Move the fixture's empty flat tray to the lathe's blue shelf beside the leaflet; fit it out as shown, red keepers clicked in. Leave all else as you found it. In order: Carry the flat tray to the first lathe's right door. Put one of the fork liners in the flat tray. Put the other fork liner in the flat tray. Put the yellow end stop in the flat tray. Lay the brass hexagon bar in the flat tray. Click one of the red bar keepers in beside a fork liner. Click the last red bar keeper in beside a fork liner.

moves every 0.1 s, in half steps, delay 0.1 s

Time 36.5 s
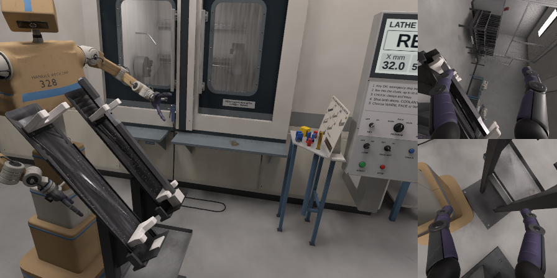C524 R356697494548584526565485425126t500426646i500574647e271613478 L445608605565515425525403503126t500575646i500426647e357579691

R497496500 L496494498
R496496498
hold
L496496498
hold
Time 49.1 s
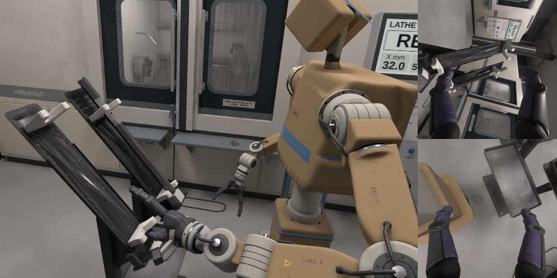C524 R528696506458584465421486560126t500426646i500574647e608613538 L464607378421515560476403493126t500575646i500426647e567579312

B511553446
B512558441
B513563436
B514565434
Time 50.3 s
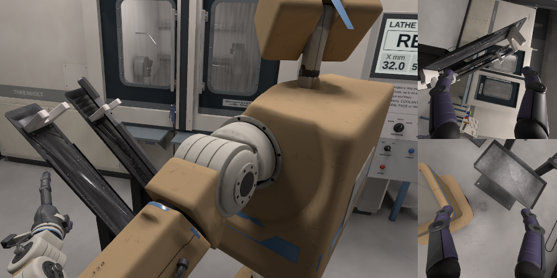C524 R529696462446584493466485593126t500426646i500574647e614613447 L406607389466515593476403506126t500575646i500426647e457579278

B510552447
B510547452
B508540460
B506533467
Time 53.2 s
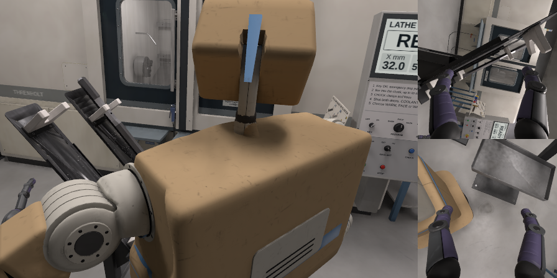C524 R521713445446584507490485598126t500426646i500574647e597631405 L385624404490515598478403512126t500575646i500426647e406594283

R481486502510494500500t500512500i500488500 L503470508495498496500t500488500i500512500
R467478502519488498500t500512500i500489500 L502448516491496494500t500488500i500512500
R452468506526484498500t500510499i500490499 L500426523487496492500t500490500i500511500
R436460508533480498500t500507500i500489500 L498404531482494489500t500493500i500511500
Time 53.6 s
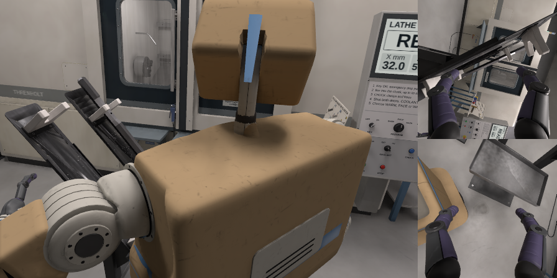C524 R516710445446583512483476596107t500438646i500562647e596632404 L385616407488520597475405516107t500562646i500438647e404591284

R427454509539476496500t500505500i500489500 L498392537479490486500t500495500i500511500
R429454508539476496500t500505500i500488500 L498392537478486487500t500495500i500511500
R433456507538478497500t500506500i500489500 L500400537479486488500t500494500i500511500
R434456509536478498500t500507500i500489500 L500404540479482488500t500493500i500511500
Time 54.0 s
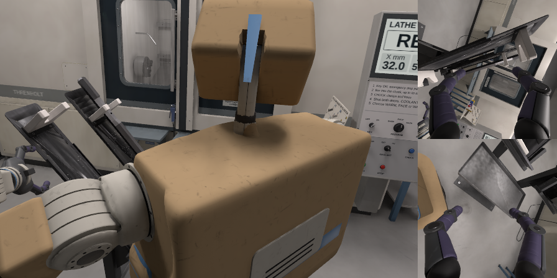C524 R500701448445580524467452581086t500445646i500548647e591633404 L383595414483535592464411527087t500555646i500451647e396583293

R436458508536478498500t500508500i500488500 L498406544479478488500t500492500i500511500
R438458507535480496500t500508500i500488500 L497408547478476491500t500492500i500512500
R439460505533480498500t500508500i500489500 L501416549480472493500t500492500i500512500e489390636
R443462507532480499500t500508500i500495500 L504428549481470494500t500492500i500505500e505354601
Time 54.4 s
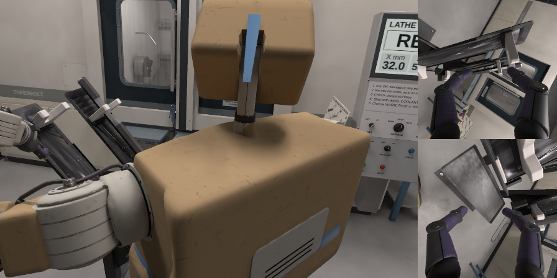C524 R486692450443574535454435560063t500455646i500535647e584634407 L382577424473549583452418533063t500545646i500465647e389574321

R442462506533480498500t500509500i500495500 L502436553484464495500t500492500i500505500e525340584
R432454509538478497500t500512500i500497500 L498442564486454498500t500489500e555338597
R430454510538476497500t500502500i500494499 L493454568488450501500t500498499i500507499e580364610
R437458509535478496500t500510498i500483495 L495468564494454505500t500490497i500517495e586408605
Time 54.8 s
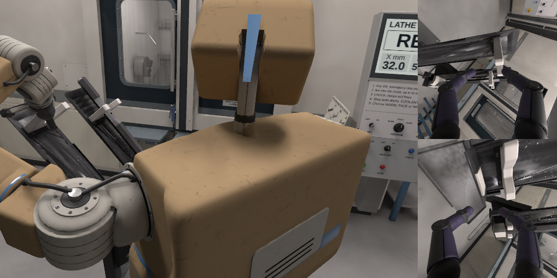C524 R472683452438565544444424534045t500467646i500529647e575634411 L381565436453558566442423526046t500534647i500471647e394542342

R451466504528482497500t500503499i500497499 L500484550498462507500t500497499i500503499e578448591
R467476502519488498500t500503500i500505501 L502496533500474507500t500489498i500509497e559474566
R483486500510494500500 L503500518501486504500t500500501i500491502
hold
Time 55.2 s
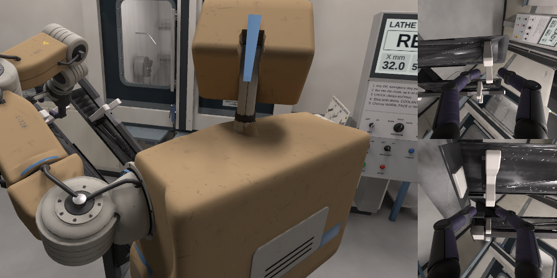C524 R462677454434558547440421513037t500471646i500525646e567633415 L379563445436557551440421513028t500526644i500481644e410528359

L503500500501498502500
Li500496501
L503500500500500500500
hold
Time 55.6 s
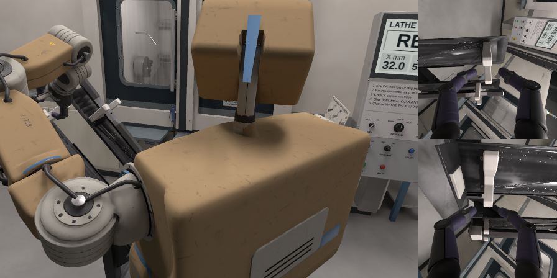C524 R462677454434558547440421512041t500471646i500528646e566633416 L379563446435557551440421512040t500529646i500472646e412528361

L503498498
hold
hold
R500496497
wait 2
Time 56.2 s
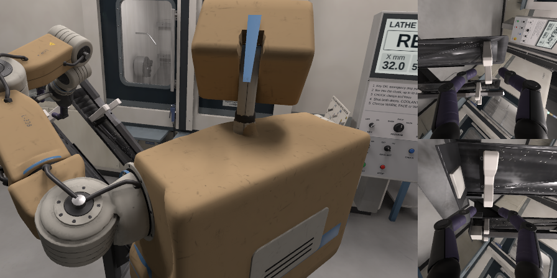C524 R462677454434558547440421512041t500471646i500528646e566633415 L379563446435557551440421512040t500529646i500472647e412528361

hold
R497502502 L497502502
R489508508 L490508507e501502504
R478514514 L479518516e503502508
R469520518 L471524522
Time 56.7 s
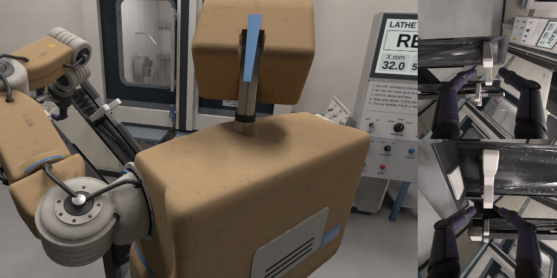C524 R460678455434558548440421512041t500471646i500528646e564633416 L377564448435557550440421512040t500529646i500472647e412529361

R465526524 L468528524
R467524522 L468526524
R472520519500500500500 L473524520
R478516517 L479518516
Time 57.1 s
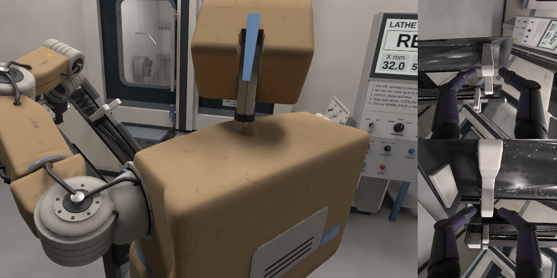C524 R452684460434558548440421512041t500471646i500528646e555631417 L370571453435557550440421512040t500529646i500472647e412532364

R487510510 L487510510
R494504505 L494504505
R497500502 L501502502
hold
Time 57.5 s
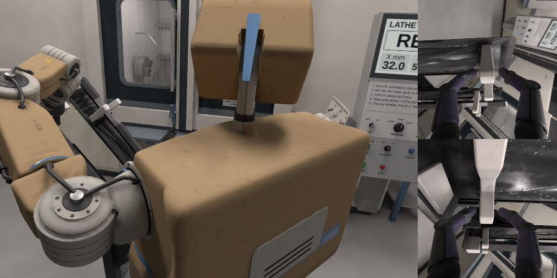C524 R449687462434558548440421512041t500471646i500528646e549628418 L367573456435557551440421512040t500529646i500472647e412534366

hold
L503496498
hold
hold
hold
L505496496
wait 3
Rt500505500i500495500 L502498499t500496500i500505500
R501498502 L502500499
